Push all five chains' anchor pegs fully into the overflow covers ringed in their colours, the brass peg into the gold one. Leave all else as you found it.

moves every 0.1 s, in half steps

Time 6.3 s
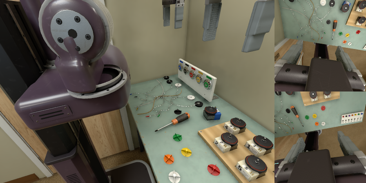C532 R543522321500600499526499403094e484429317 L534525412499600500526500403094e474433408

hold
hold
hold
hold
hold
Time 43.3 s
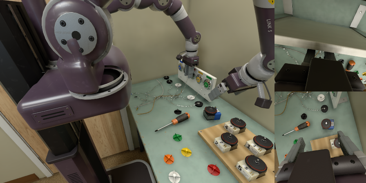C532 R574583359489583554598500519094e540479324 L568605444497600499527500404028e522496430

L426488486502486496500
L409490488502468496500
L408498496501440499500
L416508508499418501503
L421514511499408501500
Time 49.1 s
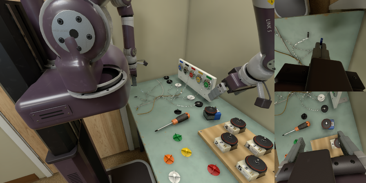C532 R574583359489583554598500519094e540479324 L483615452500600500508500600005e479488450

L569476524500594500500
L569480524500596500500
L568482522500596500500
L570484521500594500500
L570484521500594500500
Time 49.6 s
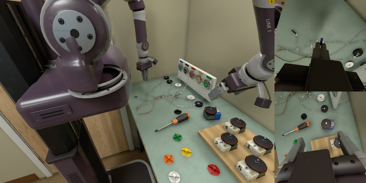C532 R574583360489583554598500519094e540479324 L500611458500600500577500564005e492484451

L568484522500594500500
L568482522499594499500
L571482523500594497500
Re503502503 L572480524500596497500e518502487
L571480525501596499500
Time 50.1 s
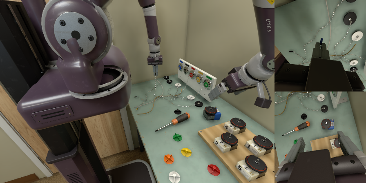C532 R574583360489583554598500519094e540479324 L518607464500600500598500482005e503482452

L571480525501594499500
L572480524500594500500
L575484524500592500500
L579488526501584499500
L578494524501566499500
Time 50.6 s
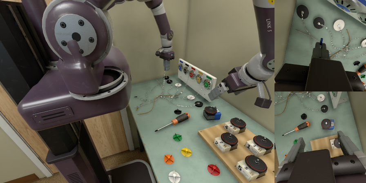C532 R574583360489583554598500519094e540479324 L539603471500600500552500414005e508486450

L574500520501546499500
L563502516500530497500
L546502513500518497500
L525502507501508499500
L507500502501502499500
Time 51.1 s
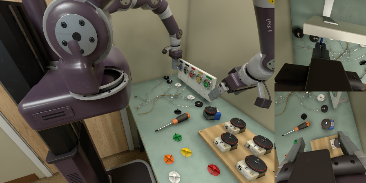C532 R574583360489583554598500519094e540479324 L554604476500600500527500404005e513495450

hold
hold
hold
hold
hold
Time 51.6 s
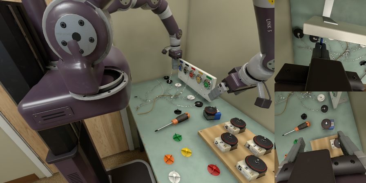C532 R574583359489583554598500519094e540479324 L553604476500600500527500404005e513495450

hold
hold
hold
hold
hold
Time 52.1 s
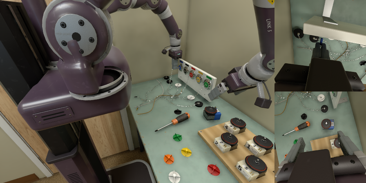C532 R574583359489583554598500519094e540479324 L553604476500600500527500404005e513495450

hold
hold
hold
hold
hold
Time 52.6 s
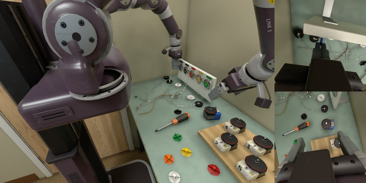C532 R574583359489583554598500519094e540479324 L553604476500600500527500404005e513495450

L506498498499502501500
L511500498498502504500
L510500499
L507500502
L504498502
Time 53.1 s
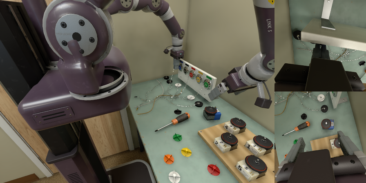C532 R574583360489583554598500519094e540479324 L556604476498600499526500404005e514498450

L504498502
L504498502
L504498499
L503498500
hold
hold
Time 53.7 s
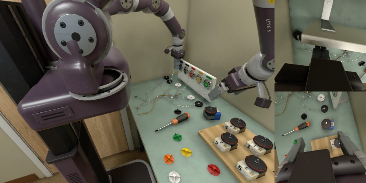C532 R574583359489583554598500519094e540479324 L557604476498600499526500404005e514499450

hold
L506496500500500500500
L510496502500500503500
L513496502
L515498502
L517498504
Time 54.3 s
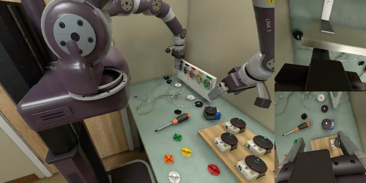C532 R574582359489583554598500519094e540479324 L558604477495600499527500404005e515502449

L517496504
L517496504
hold
L504496499
L499496499
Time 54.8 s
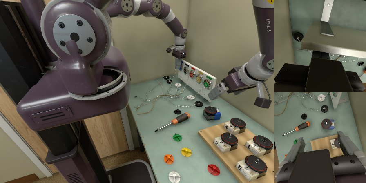C532 R574582359489583554598500519094e540479324 L559604477495600499527500404005e515503449

hold
hold
hold
L499496499499500499517
hold
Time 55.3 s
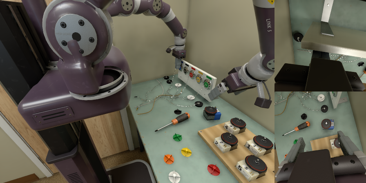C532 R574583360489583554598500519094e540479324 L559604477496600499527500404010e515502449

hold
L497498497
L495498497500500500506
L478494493501500499500
L454490487502498496509
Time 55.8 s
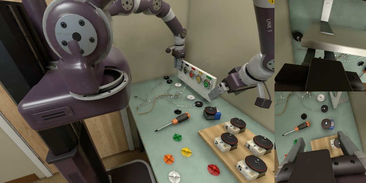C532 R574583359489583554598500519094e540479324 L559604477497600499527500404028e515500449

L430486479502486496500
L414488469502468496500
L416498465501442499500
L424510463500420500504
L431516462499410501500
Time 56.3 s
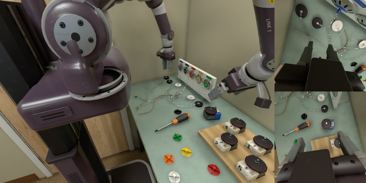C532 R574582359489583554598500519094e540479324 L540603470500600500555500417041e508485449

L433516463499408501500
L434516465499406501500
L433516463499406501503
L433516463500408500500
L433516463500408500500
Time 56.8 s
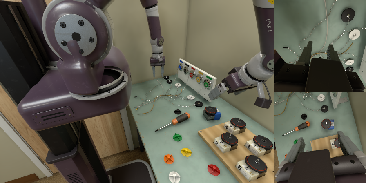C532 R574583360489583554598500519094e540479324 L522607460500600500599500488044e505483448

L434516462500408500500
L436516464500408500504
L434516465500408500500
L438518467499414499500
L459510478499446499500
